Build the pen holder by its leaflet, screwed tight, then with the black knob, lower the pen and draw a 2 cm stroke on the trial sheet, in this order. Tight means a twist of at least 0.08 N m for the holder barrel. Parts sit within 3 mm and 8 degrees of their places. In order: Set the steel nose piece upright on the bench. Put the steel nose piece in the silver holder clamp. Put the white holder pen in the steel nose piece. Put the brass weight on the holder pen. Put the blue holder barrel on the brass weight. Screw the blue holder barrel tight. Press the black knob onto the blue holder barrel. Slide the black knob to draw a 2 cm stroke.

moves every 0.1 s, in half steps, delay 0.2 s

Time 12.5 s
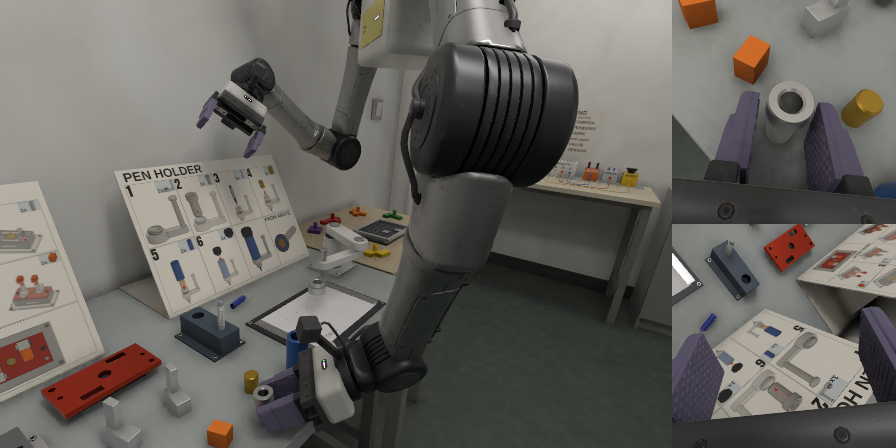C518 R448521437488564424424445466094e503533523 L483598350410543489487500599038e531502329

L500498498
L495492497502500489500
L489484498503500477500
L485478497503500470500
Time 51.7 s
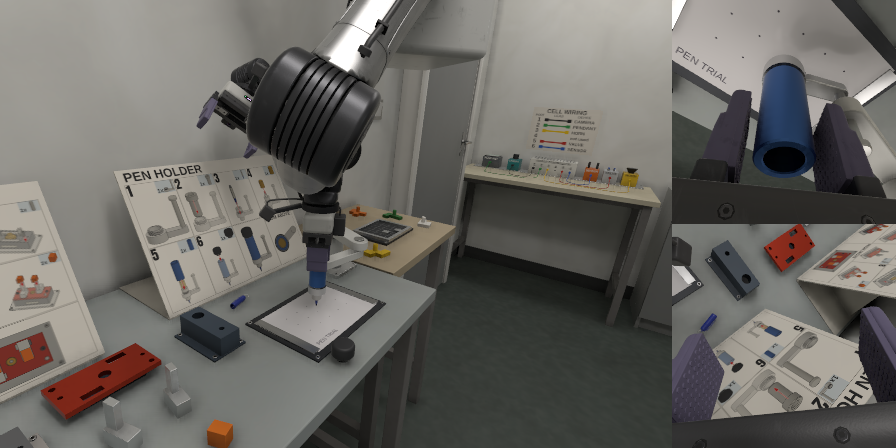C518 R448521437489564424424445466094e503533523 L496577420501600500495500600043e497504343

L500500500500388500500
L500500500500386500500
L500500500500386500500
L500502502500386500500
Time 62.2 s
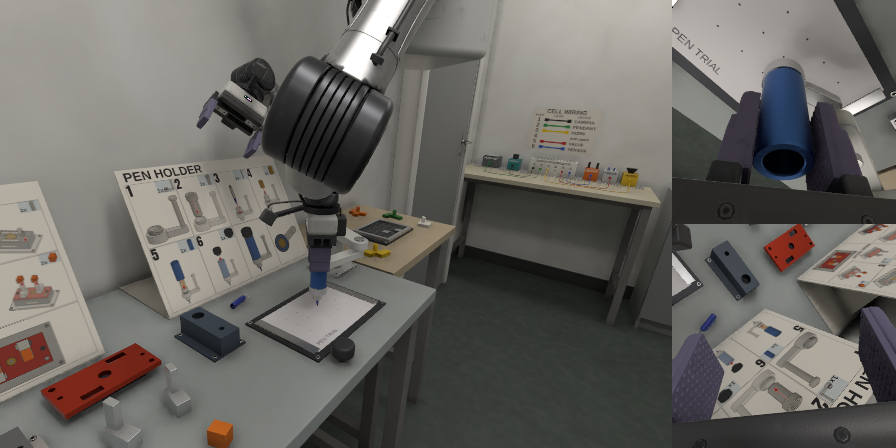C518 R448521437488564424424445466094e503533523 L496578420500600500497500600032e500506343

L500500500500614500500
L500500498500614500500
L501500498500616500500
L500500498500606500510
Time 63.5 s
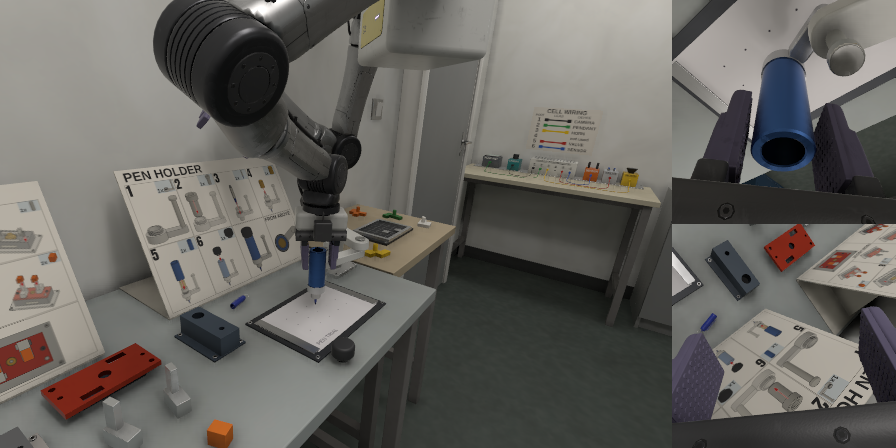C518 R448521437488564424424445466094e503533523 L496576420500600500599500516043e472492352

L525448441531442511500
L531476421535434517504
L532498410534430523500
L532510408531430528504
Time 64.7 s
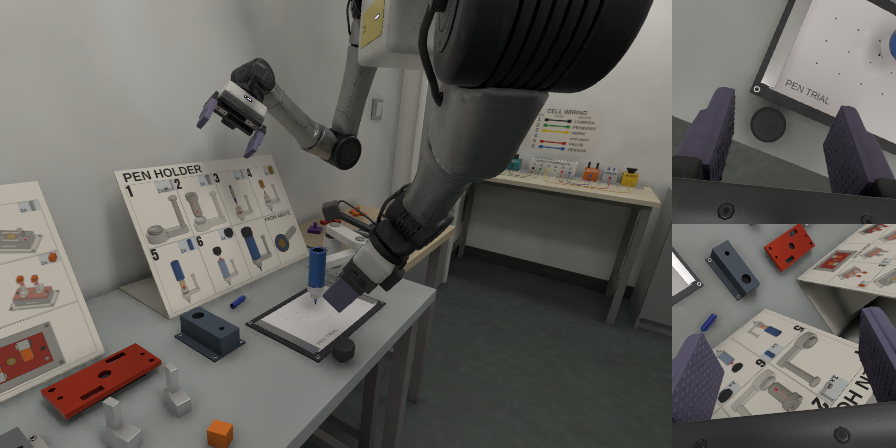C518 R448521437488564424424445466094e503532523 L506574388443580519532500595062e531486318

L499532496500480510500
hold
hold
L500500500
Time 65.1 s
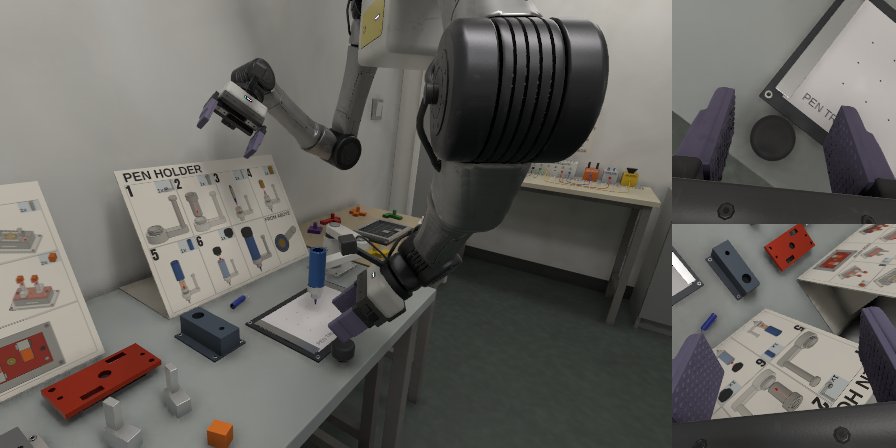C518 R448521437488564424424445466094e503533523 L507586386428569505505499600062e533497325

L499502502500500500496
L498516500
L498530500500500500494
L500538500
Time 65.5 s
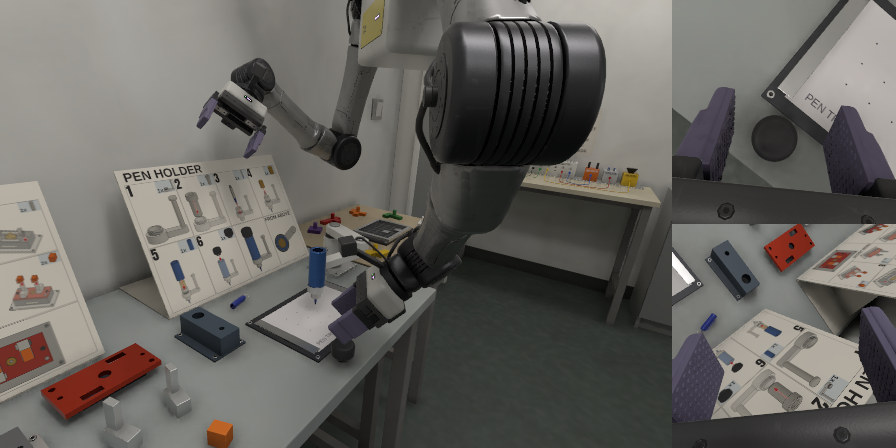C518 R448521437488564424424445466094e503533523 L506587385428570504505500600062e533497325

L500538500
L500536500
L500532500
L500520500
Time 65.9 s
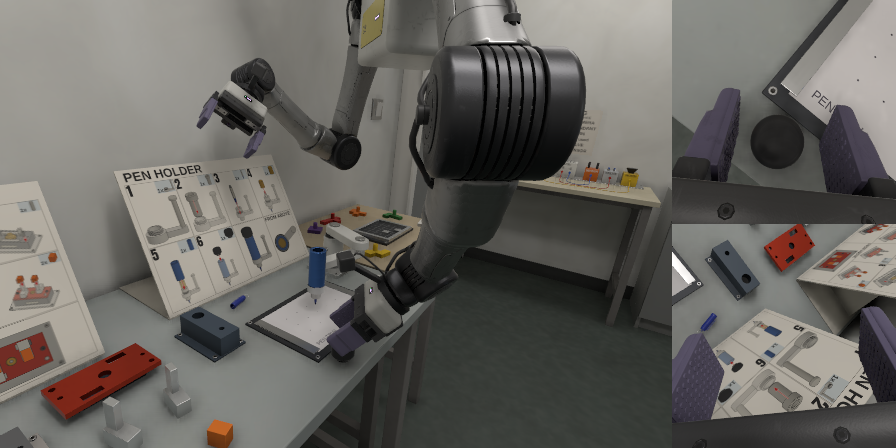C518 R448521437488564424424445466094e503533523 L506594385428569504505499600056e532501329

hold
hold
L500500500500500500460
L500500500500500500460
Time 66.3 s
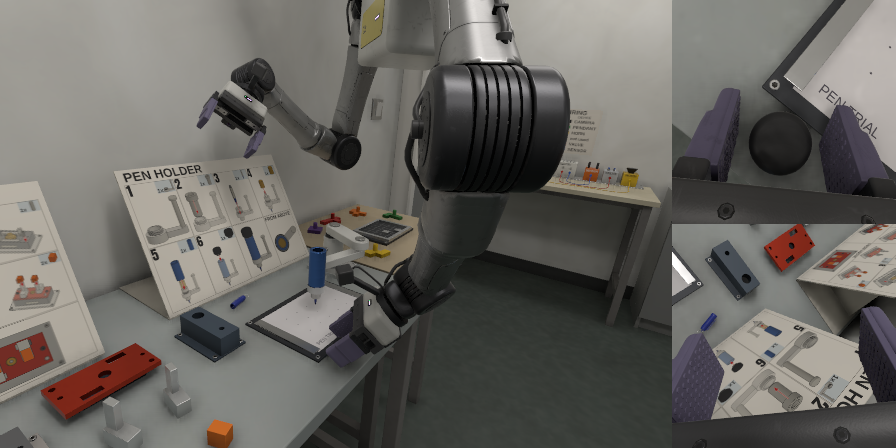C518 R448521437488564424424445466094e503533523 L506598385428570504505500600056e532504331

L500500500500500500460
hold
L500500500500500500460
L500500500500500500460
L500500500500500500490
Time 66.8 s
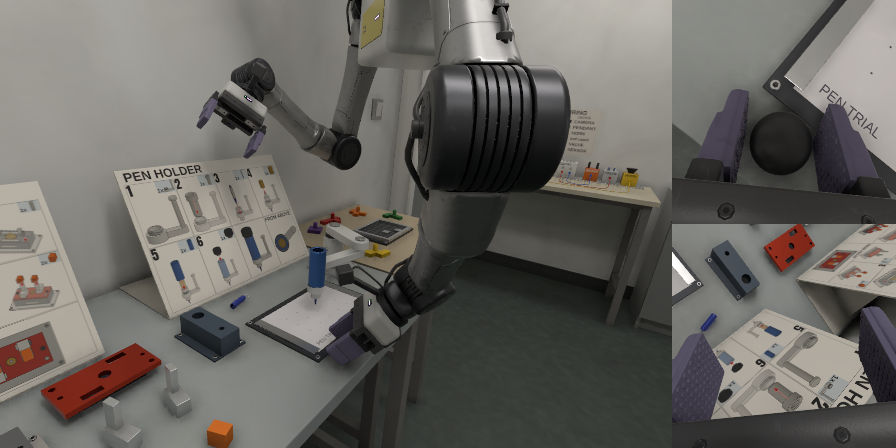C518 R448521437488564424424445466094e503533523 L506598385428570504505499600042e532504331

L500500500500500500490
L500500500500500500490
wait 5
L500468502500506500500
L499436504500514500500
L499410504500522500500e495438452
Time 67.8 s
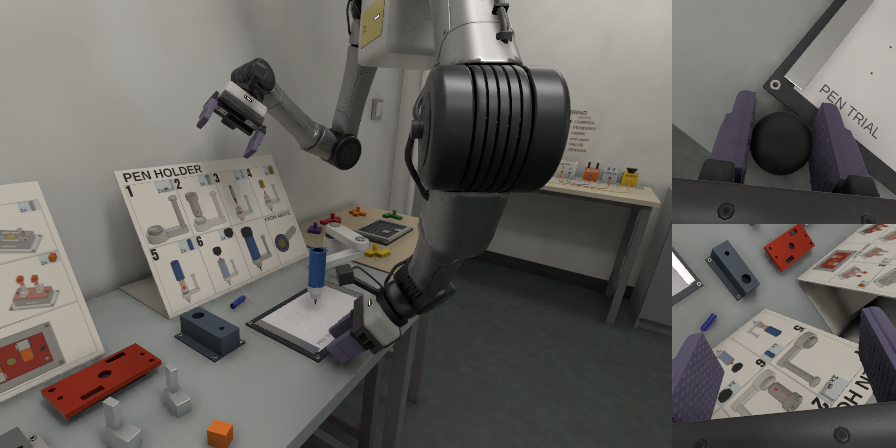C518 R448521437488564424424445466094e503533523 L506598385428570504505499600038e532504331

L497400513500530500500
L493394524500532502500
L489398533500534502500
L483406549500534500500
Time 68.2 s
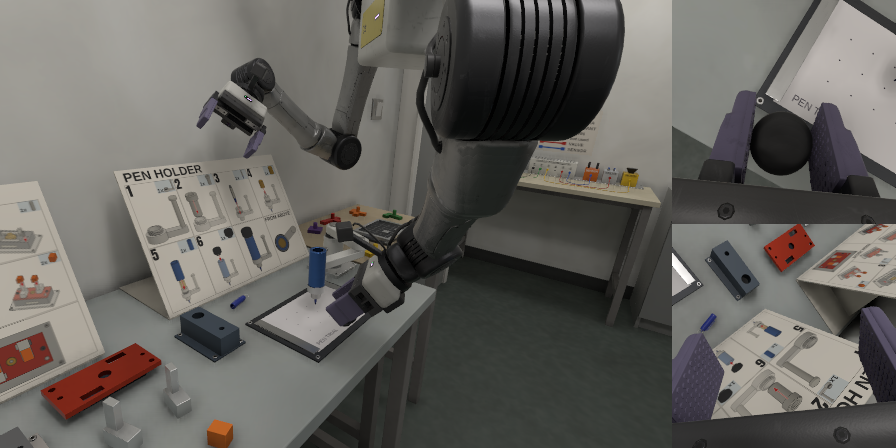C518 R448521437488564424424445466094e503532523 L506579388430570516522500598038e532492322

L477420567500534500500
L471446585502532501500e461508507
L466472598502532501500
L461490604500532500500
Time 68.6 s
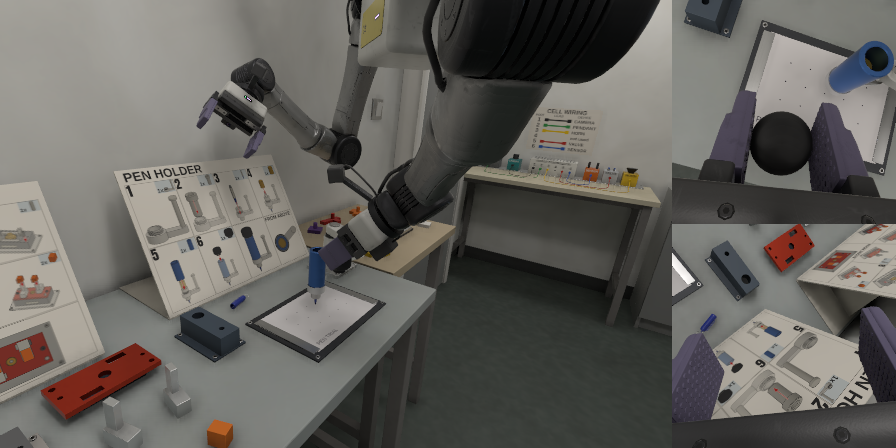C518 R448521437488564424424445466094e503532523 L502560399436570532545500590038e531482316

L464502599500532500500
L473512576500526500500
L483520549500518500500
L493514522
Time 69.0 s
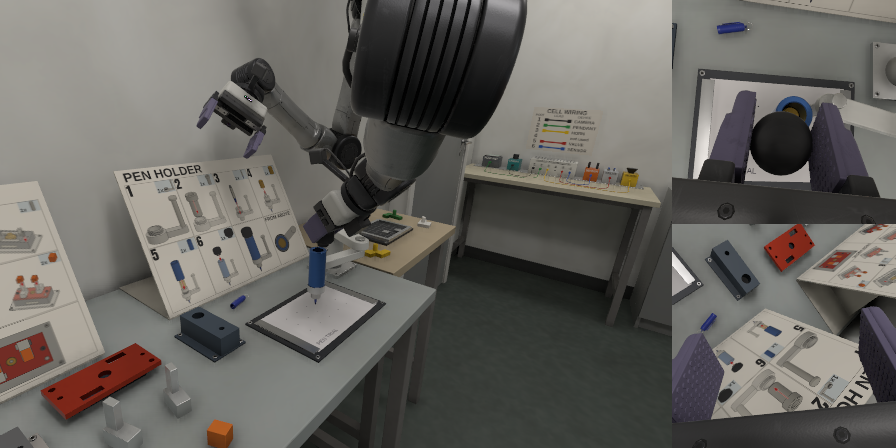C518 R448521437488564424424445466094e503532523 L495559420444569546564500577038e518491323

L499506506
hold
L500500500
hold
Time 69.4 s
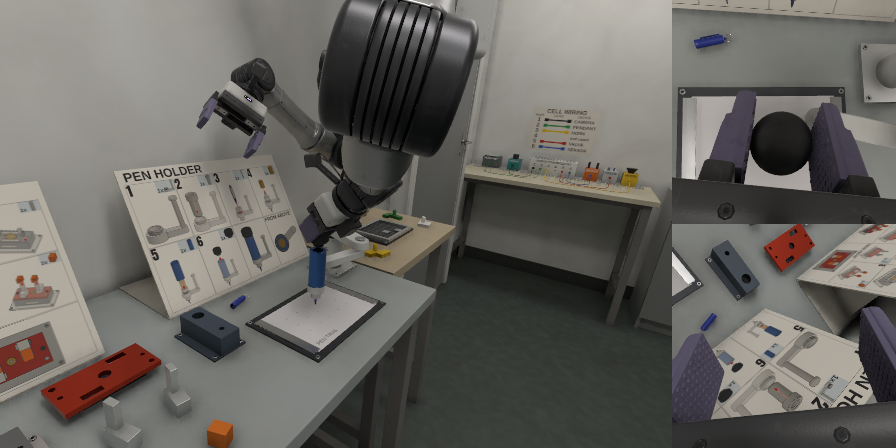C518 R448521437488564424424445466094e503532523 L493561424447569549568500574038e513495327

L500506500
L500514500
L500522500
L500526500
L500528498
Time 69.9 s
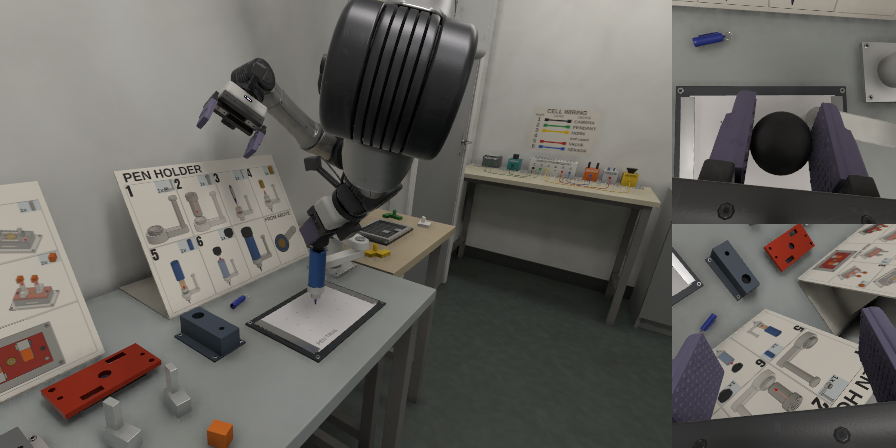C518 R448521437488564424424445466094e503532523 L493563424447569549568500574038e513496328

L500530500
L500526500
L500518500
L500514500e491504504
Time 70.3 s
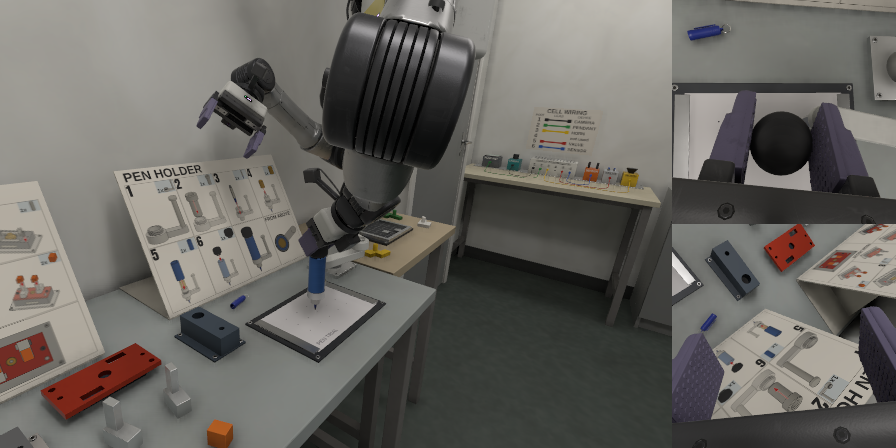C518 R448521437488564424424445466094e503532523 L493569424447569549568500574038e513498329

L500514500e491504504
L500514500e497504503
hold
hold
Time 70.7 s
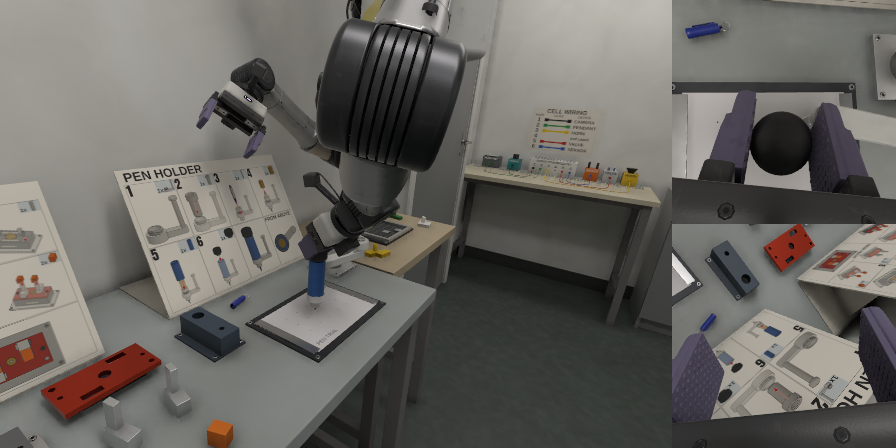C518 R448521437488564424424445466094e503532523 L493570424447569549568500574038e512499330

L502500500
L502490500
L500478500
L500476500500502500510
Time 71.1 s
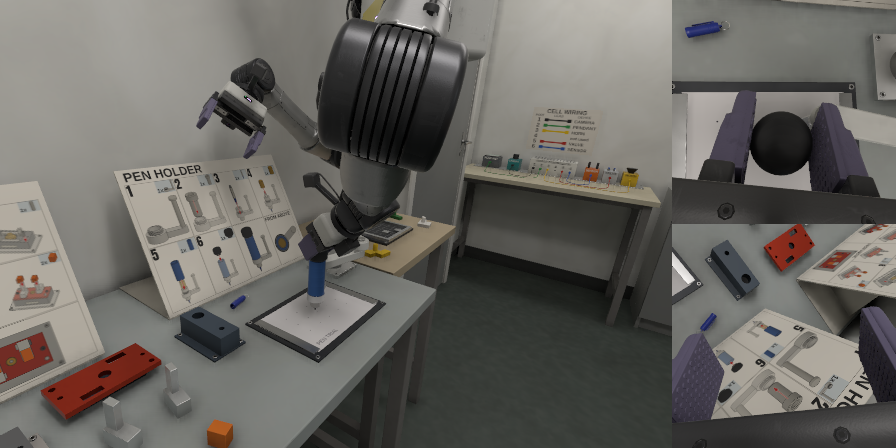C518 R448521437488564424424445466094e503533523 L493570424447569549568500574038e512499330

L500484500500502500509
hold
hold
hold
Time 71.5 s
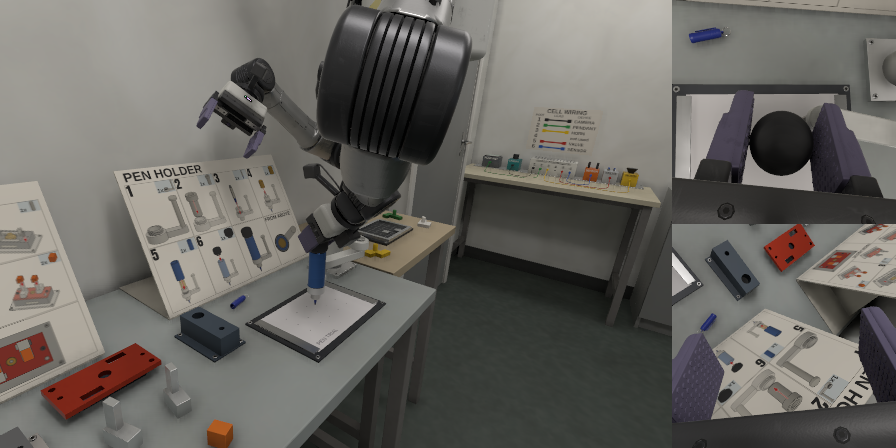C518 R448521437488564424424445466094e503533523 L493566424447569549568500573045e512497329

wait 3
L500500500500500500460
L500500500500500500460
L500500500500500500460
hold
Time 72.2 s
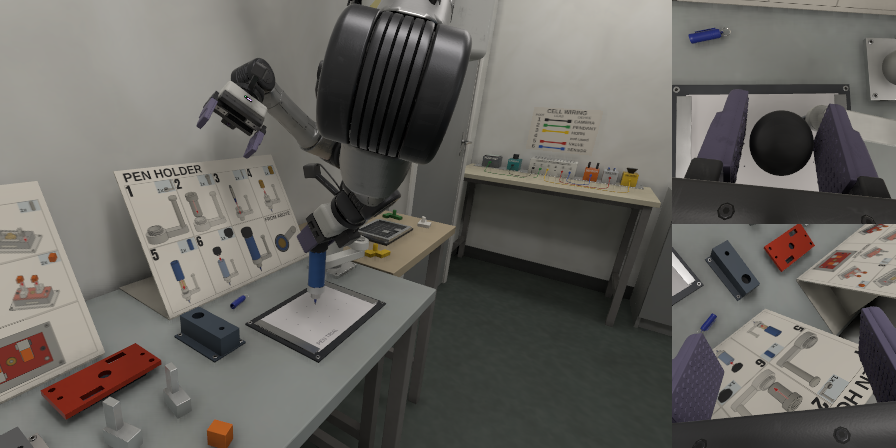C518 R448521437488564424424445466094e503533523 L493566424447569549568500573047e512497328

L500500500500500500460
hold
hold
L500506500
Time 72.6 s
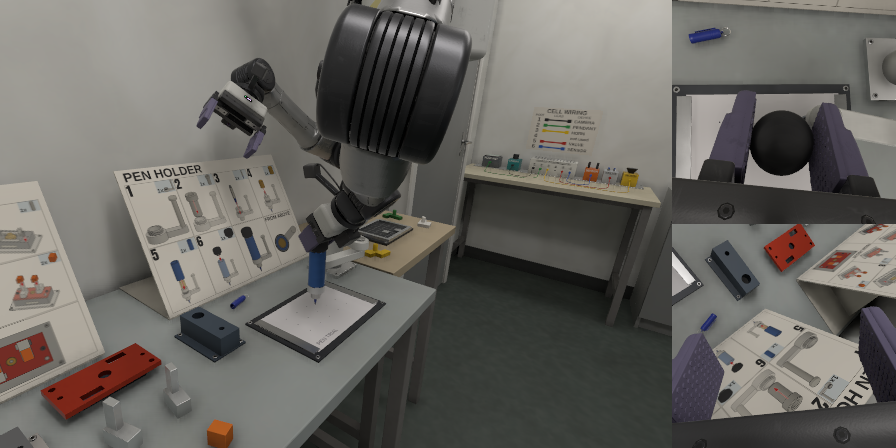C518 R448521437488564424424445466094e503533523 L493566424447569549568500573038e512497328

L500516500
L500524500
L500526500
L503520497500496500500
L507510494500492500500
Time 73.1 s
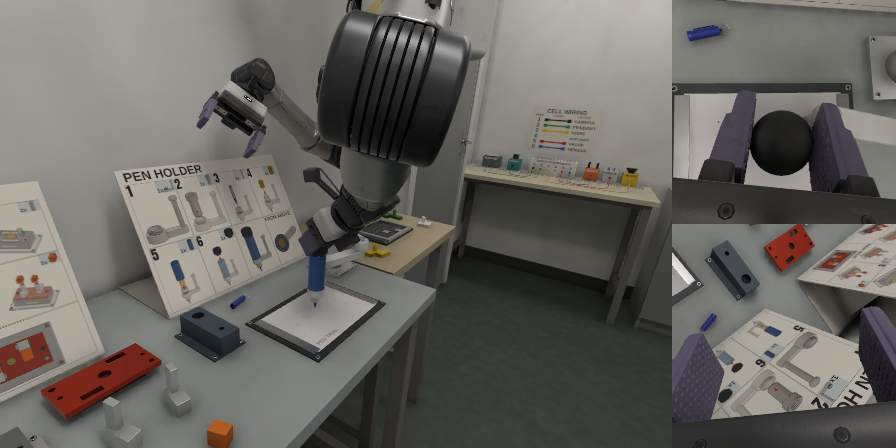C518 R448521437488564424424445466094e503532523 L493569424447569549568500573038e512498329

L510504491500490500500
L512502489500488500500
L514504489500488500500
L514504491500488500500
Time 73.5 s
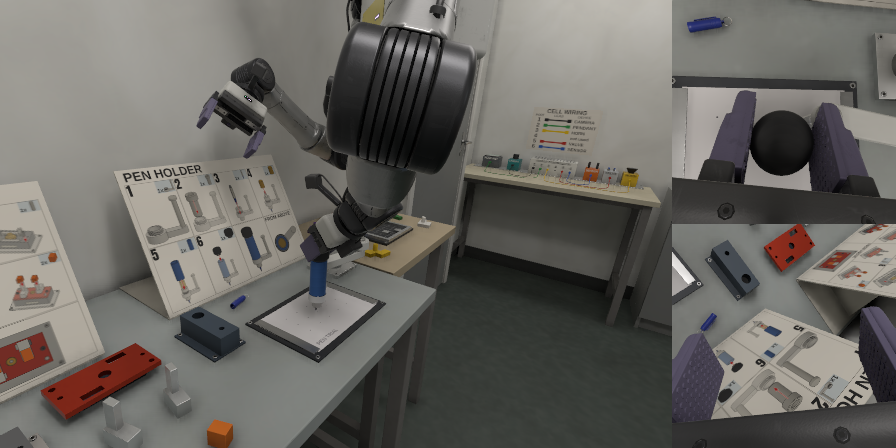C518 R448521437488564424424445466094e503532523 L494571423445569547565500576038e514499330

L512504491498488499500
L512502491498488499500
L508502492500490500500
hold
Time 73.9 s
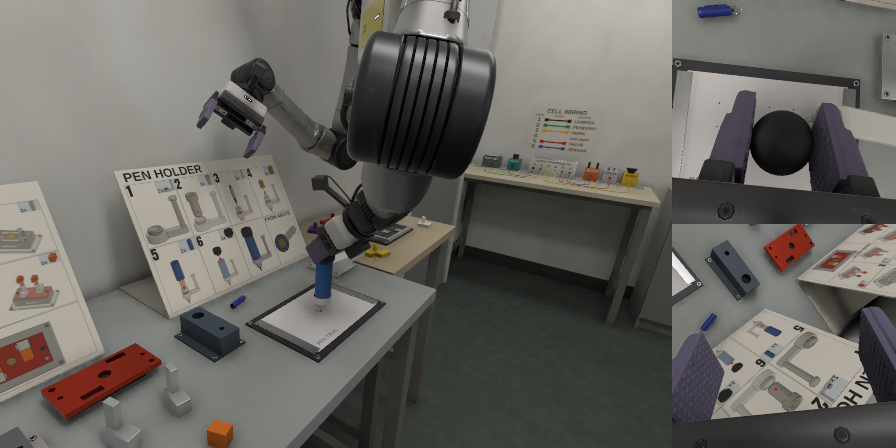C518 R448521437488564424424445466094e503533523 L497571421442569543559500581038e518500330

L501504498
hold
hold
L500502498
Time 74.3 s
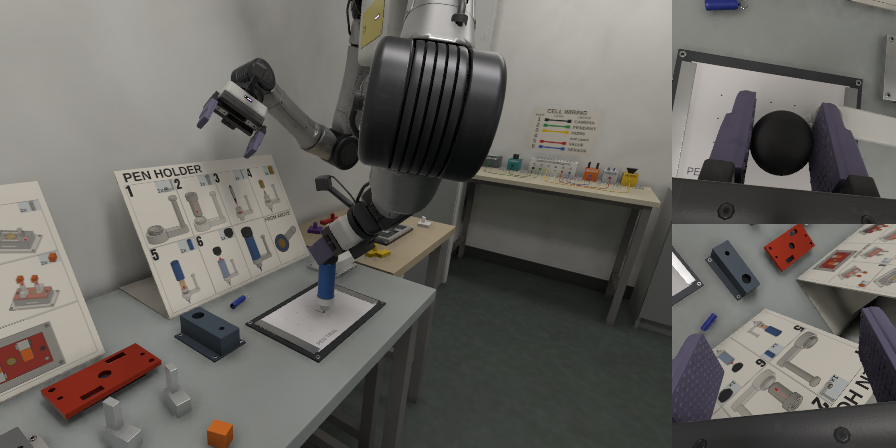C518 R448521437488564424424445466094e503533523 L498571421440569540556500583038e520501330

L500496498
L500488498
L500484498
L500484498500500500516
L500490498
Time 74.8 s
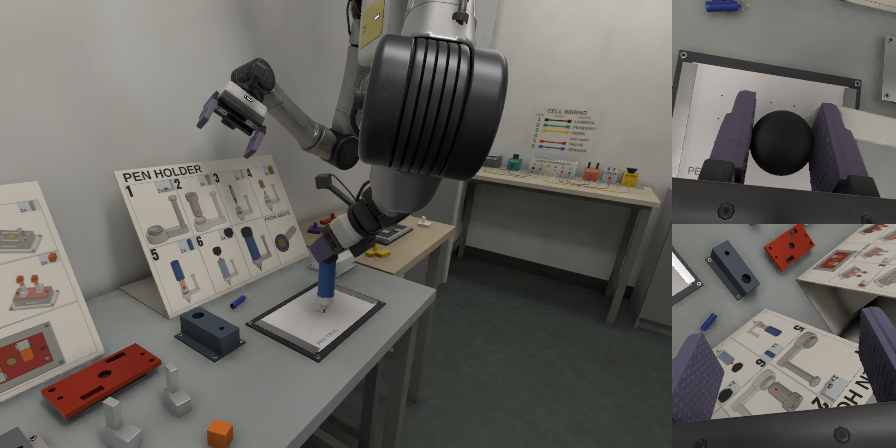C518 R448521437488564424424445466094e503533523 L498569421440569540556500583038e520500329

hold
hold
hold
hold
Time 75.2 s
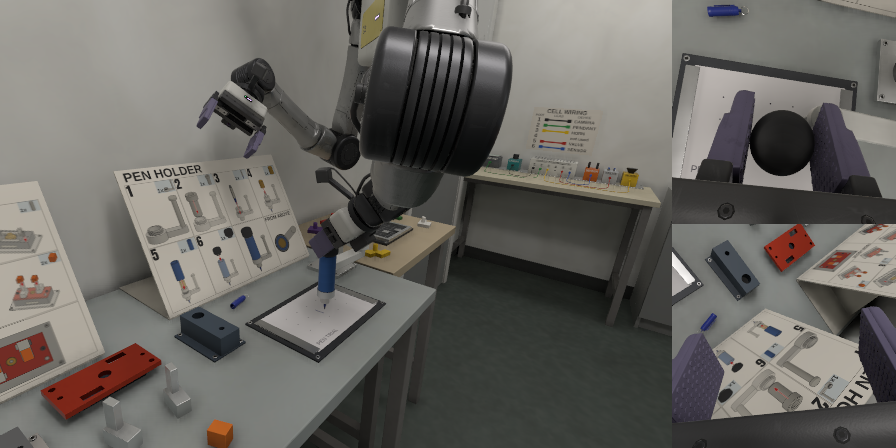C518 R448521437488564424424445466094e503533523 L498567421440569540556500583044e520499329

L500496500
L502476500
L500454498500500500505
L489444488e493470477
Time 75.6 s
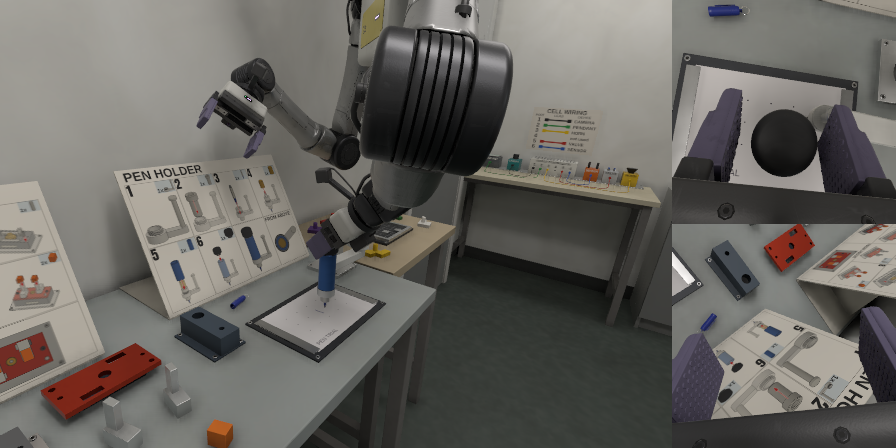C518 R448521437488564424424445466094e503533523 L498567420440569540556500583054e520499328

L476444475500500500514e489456470
L457452459
L448460444500500500520
L448466444
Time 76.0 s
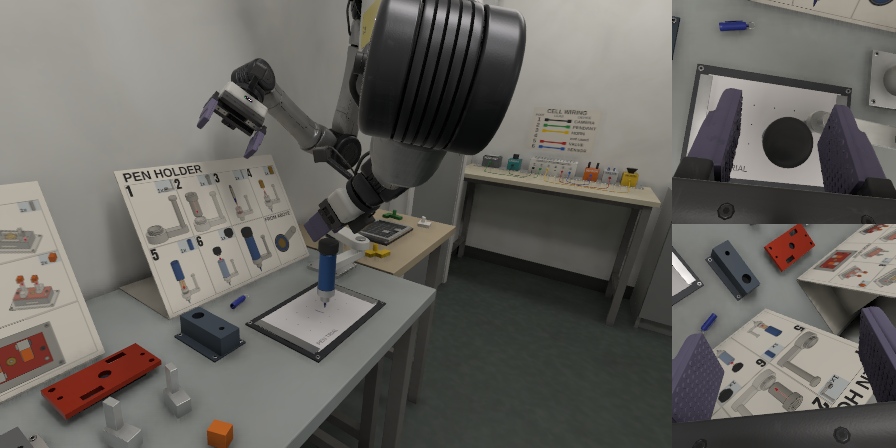C518 R448521437488564424424445466094e503533523 L496556418440569540556500583054e519493324

L454472453
L473484473
hold
L500500500
